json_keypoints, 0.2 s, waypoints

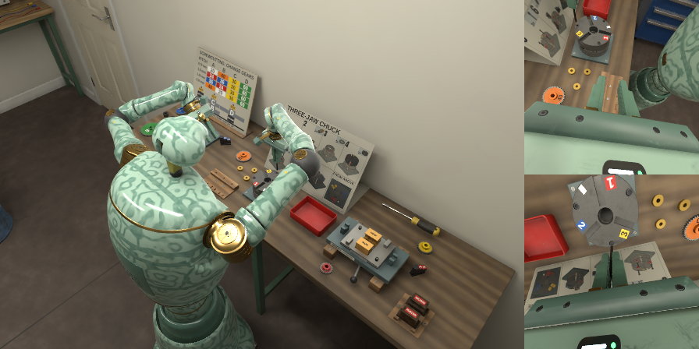R 529 5 165, 0 0 -100, -2 100 0, 5. L 397 230 231, 0 -71 -70, -100 0 0, 22. Base. Camera -298 -771 1212, 49 51 -71, 70 -72 -3
{"right": {"points": [529.1, 5.2, 284.7, 529.3, -7.0, 164.7, 528.8, 17.5, 164.7]}, "left": {"points": [396.3, 315.7, 315.4, 375.8, 230.2, 231.2, 417.4, 230.4, 231.1]}, "base": [0.0, 0.0, 0.000]}

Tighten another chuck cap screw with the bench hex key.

{"right": {"points": [528.4, 6.0, 280.2, 528.6, -4.1, 160.2, 528.2, 16.4, 160.2]}, "left": {"points": [396.2, 315.6, 315.5, 375.8, 230.1, 231.2, 417.4, 230.3, 231.2]}, "base": [0.0, -0.1, 0.000]}
